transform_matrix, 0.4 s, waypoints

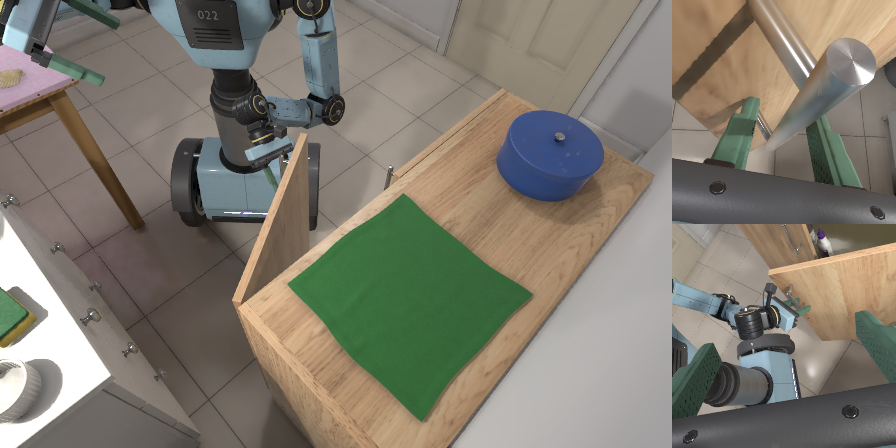R 439 -88 1080, -14 75 -64, 97 -1 -22, 110. L 368 184 651, 57 42 -70, 59 -81 0, 40. Camera 1063 286 1512, -56 3 -83, -1 100 4
right matrix: 0.172 0.975 -0.143 0.439 0.656 -0.005 0.755 -0.088 0.735 -0.223 -0.640 1.080; gripper: 0.110
left matrix: 0.567 0.590 0.575 0.368 0.418 -0.807 0.416 0.184 0.709 0.005 -0.705 0.651; gripper: 0.040

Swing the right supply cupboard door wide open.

left matrix: 0.587 0.550 0.594 0.355 0.390 -0.835 0.387 0.173 0.709 0.005 -0.705 0.650; gripper: 0.060
